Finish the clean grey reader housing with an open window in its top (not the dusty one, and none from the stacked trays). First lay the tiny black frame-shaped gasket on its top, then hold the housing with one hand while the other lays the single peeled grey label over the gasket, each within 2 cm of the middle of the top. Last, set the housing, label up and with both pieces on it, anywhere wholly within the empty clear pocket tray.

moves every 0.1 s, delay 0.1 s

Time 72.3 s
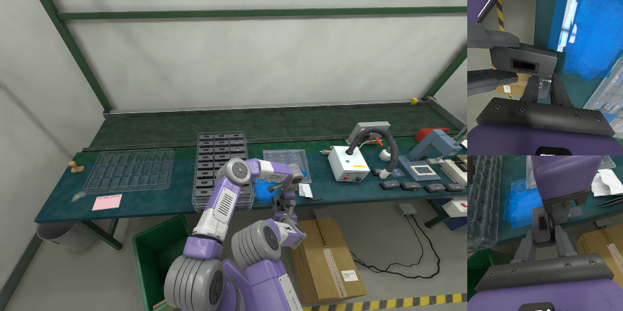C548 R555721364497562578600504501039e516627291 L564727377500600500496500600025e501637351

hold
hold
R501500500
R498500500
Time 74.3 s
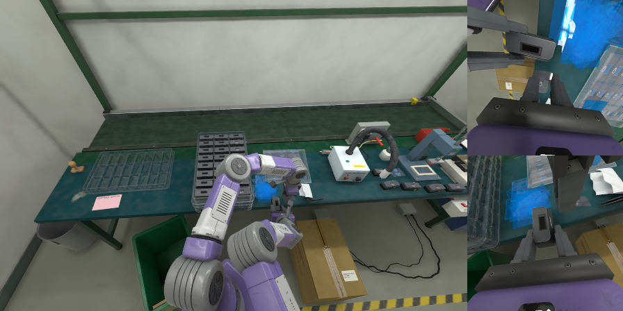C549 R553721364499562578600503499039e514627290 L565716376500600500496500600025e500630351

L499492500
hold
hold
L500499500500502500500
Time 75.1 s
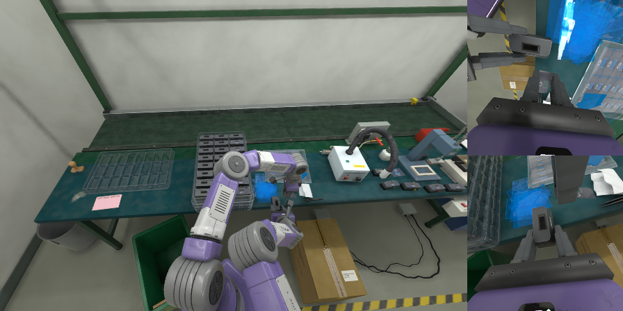C549 R553720364498562578600503501039e514627290 L565711377502600499503501600025e499627351

R508499505501488500500 L498493507499512497500
R511498506501486500500e524507509 L497494508499512497500
R512497506501485500500e523509508 L497494508499512497500
R512498505502484500500 L497495507499513497500
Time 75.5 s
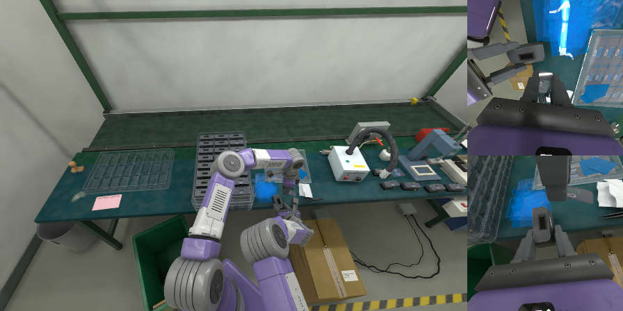C549 R557720366484561578598502518039e522628294 L564708380506600497520502598025e495628351

R512498505502484500500 L497497506499513497500
R512498505501484500500 L498498504498512496500
R512497505501484500500 L498499502498512496500
R512498505501484500500 L498500500499512497500
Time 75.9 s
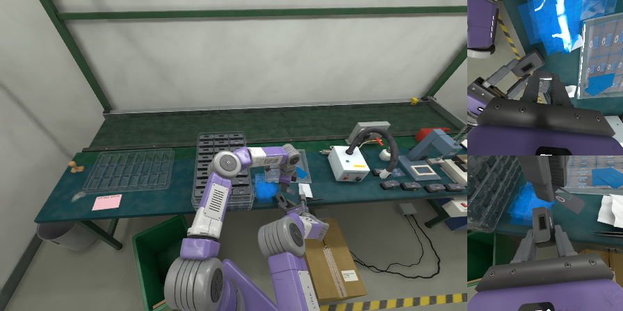C549 R562719369466560573591502541039e533632297 L562706382511599493538502592025e493629352

R512498505502484500500e529514502 L500501498499512497500
R512497505502485500500e528516501 L500502497499513497500e497503501
R512498504501485500500e530516499 L499503496499512497500e495508502
R511498504501485500500e531516498 L499502495499511497500e495507502
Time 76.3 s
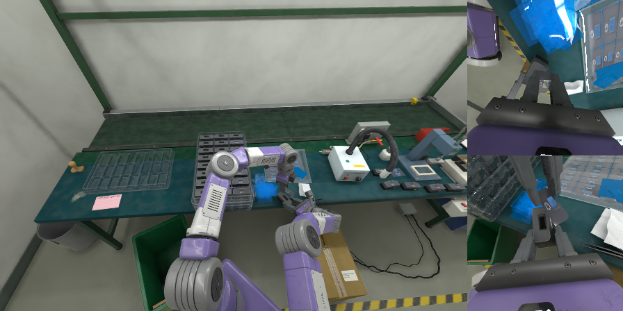C549 R567718371450558564579501561039e546638298 L562707382513599490555501584025e491631352

R510499503501487500500 L500503495499510497500
R508499502501491500500 L501502495499508498500
R505498501501494500500 L500502496499505499500
R502499501 L500501498
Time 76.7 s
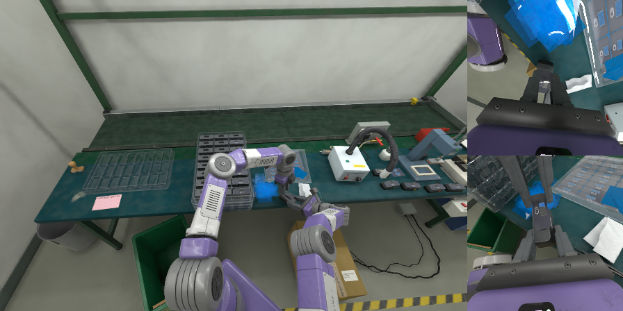C549 R571717372440557555568500574039e558644297 L562708380515598487565500576025e489633353

L500500499
hold
hold
L501502498
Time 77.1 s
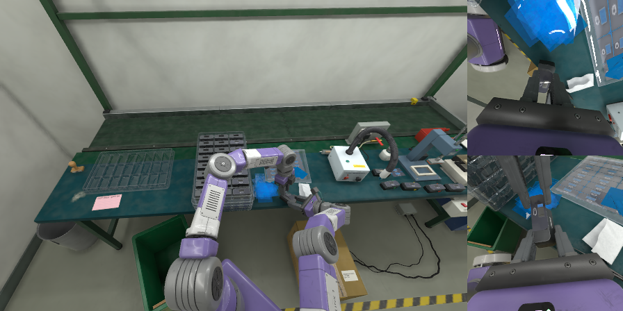C549 R571717372439557555567500575039e559645297 L562708379515598486566500575025e489633353

L503504497
L504506496
L504507496
L503507496
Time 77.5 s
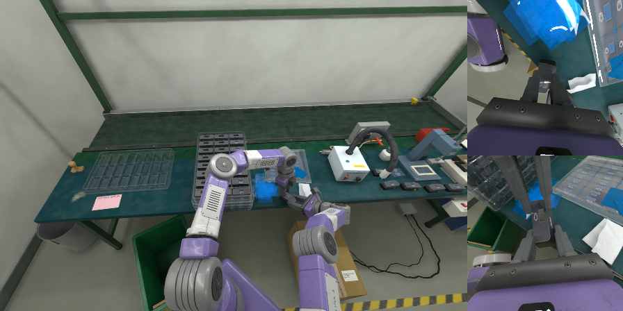C549 R571717372439557555567500575039e559645297 L563710378515598486566500575025e490634353

L502506497
L500504499500501500500
hold
hold
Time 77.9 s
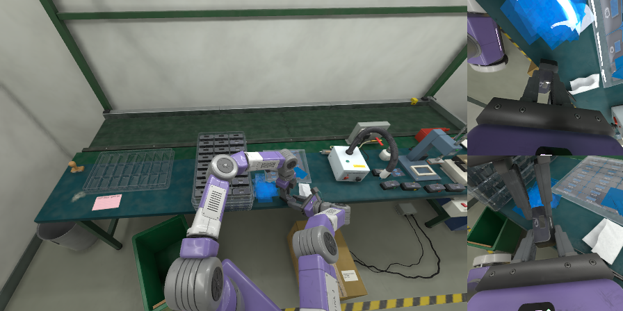C549 R571717372439557555567500575039e559645297 L564712377515598486567500574025e490635353

L500500500
L500500500500500500529
hold
hold
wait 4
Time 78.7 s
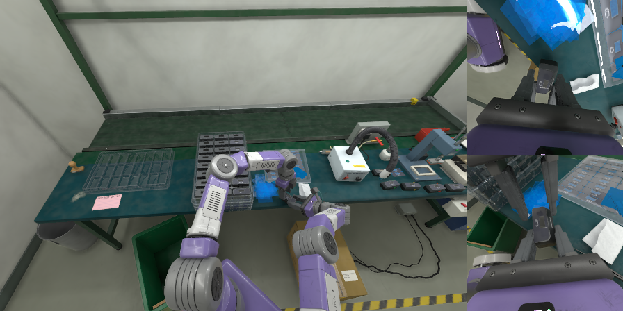C549 R571717372439557555567500575039e559645297 L564712377515598486567500574049e490635353

hold
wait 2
L501500500499500498500
L501501500497500496500
L501502500494500494500
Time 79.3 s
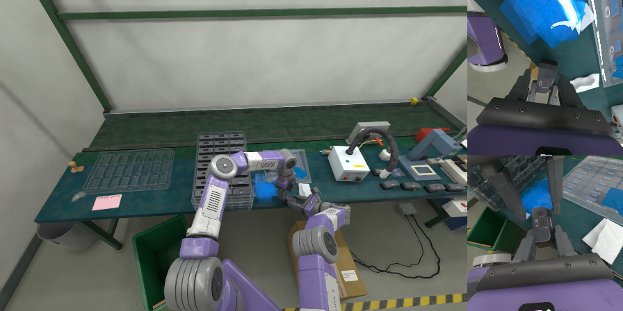C548 R571717372439557555567500575039e559645297 L564712377517597485567500574054e490635353

L502502499492500492500
L503502499491500490500
L503502499489499488500
L502502499488500488500
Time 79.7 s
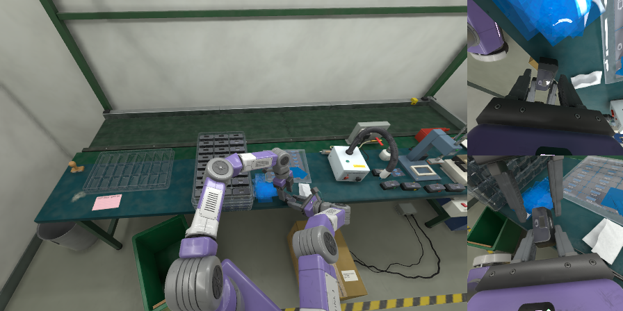C549 R571717372439557555567500575039e559645297 L565713377529592474567500575054e487640353

L502502499489500488500
L503502499489500488500
L503501499489500488500
L502501499490500489500
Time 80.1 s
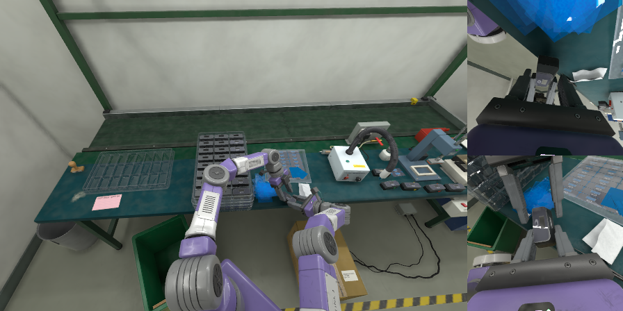C548 R571717372439557555567500575039e559645297 L566714376545580460567500575054e484649353

L501501499491500490500
L501501499493500493500
L501501500496500495500
hold
